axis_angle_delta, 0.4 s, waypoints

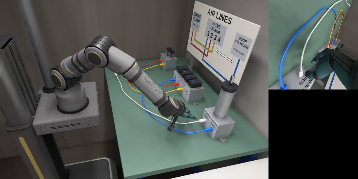R 588 -186 64, 85 -17 -51, 2 96 -29, 18, tips 13 18 105, 13 60 105, 6 37 63. Base. Camera 198 -746 655, 17 80 -58, 98 -21 0

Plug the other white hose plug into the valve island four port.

position: -8.1 12.0 3.5; rotation: 0.66 0.54 -0.52 29.0; gripper: 1.8; thumb: 0.0 0.0 0.0; index: 0.0 0.0 0.0; middle: 0.0 0.0 0.0
base: 0.0 0.0 0.0
